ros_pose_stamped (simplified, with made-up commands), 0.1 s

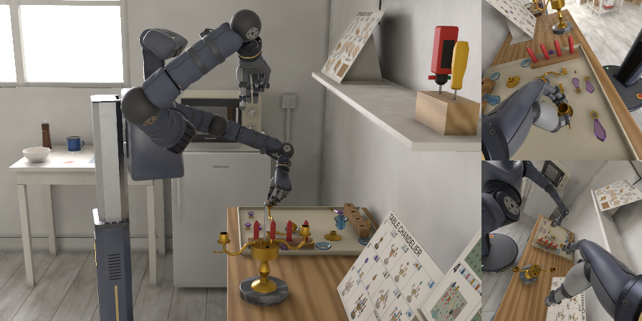R 220 -460 607, 0 0 -100, 50 87 0, 96, tips 15 -12 123, 24 106 124, 6 107 125, -10 40 66, -21 39 60. L 535 178 88, -36 13 -92, 8 99 11, 20, tips 16 -29 124, 24 -63 126, 6 -64 125, -10 -43 56, -22 -42 51. Base. Camera -219 -1787 829, 29 92 -26, 95 -30 1
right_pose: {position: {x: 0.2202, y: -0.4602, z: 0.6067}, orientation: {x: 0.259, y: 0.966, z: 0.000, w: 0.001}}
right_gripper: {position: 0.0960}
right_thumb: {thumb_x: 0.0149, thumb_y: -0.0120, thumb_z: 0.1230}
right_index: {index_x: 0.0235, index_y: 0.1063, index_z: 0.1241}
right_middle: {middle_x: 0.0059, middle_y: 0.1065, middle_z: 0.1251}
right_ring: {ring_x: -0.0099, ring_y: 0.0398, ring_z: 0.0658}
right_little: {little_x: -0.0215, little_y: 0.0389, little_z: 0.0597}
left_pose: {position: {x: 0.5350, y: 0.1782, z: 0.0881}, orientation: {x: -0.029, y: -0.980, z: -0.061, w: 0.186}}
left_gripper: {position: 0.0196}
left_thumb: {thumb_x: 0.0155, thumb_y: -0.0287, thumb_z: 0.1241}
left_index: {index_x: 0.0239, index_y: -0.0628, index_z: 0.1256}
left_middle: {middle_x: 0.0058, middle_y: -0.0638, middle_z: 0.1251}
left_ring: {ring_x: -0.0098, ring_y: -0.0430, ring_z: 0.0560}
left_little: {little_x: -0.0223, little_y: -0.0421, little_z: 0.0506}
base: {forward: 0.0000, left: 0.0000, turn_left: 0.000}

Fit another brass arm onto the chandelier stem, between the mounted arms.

right_pose: {position: {x: 0.2199, y: -0.4602, z: 0.6067}, orientation: {x: 0.259, y: 0.966, z: 0.000, w: 0.001}}
right_thumb: {thumb_x: 0.0150, thumb_y: -0.0120, thumb_z: 0.1229}
right_index: {index_x: 0.0237, index_y: 0.1059, index_z: 0.1239}
right_middle: {middle_x: 0.0059, middle_y: 0.1067, middle_z: 0.1251}
right_ring: {ring_x: -0.0100, ring_y: 0.0398, ring_z: 0.0653}
right_little: {little_x: -0.0209, little_y: 0.0389, little_z: 0.0593}
left_pose: {position: {x: 0.5387, y: 0.1768, z: 0.1023}, orientation: {x: -0.028, y: -0.975, z: -0.070, w: 0.207}}
left_gripper: {position: 0.0046}
left_thumb: {thumb_x: 0.0176, thumb_y: -0.0461, thumb_z: 0.1191}
left_index: {index_x: 0.0221, index_y: -0.0525, index_z: 0.1225}
left_middle: {middle_x: 0.0064, middle_y: -0.0578, middle_z: 0.1231}
left_ring: {ring_x: -0.0098, ring_y: -0.0431, ring_z: 0.0559}
left_little: {little_x: -0.0220, little_y: -0.0422, little_z: 0.0505}
base: {forward: 0.0000, left: 0.0000, turn_left: 0.001}
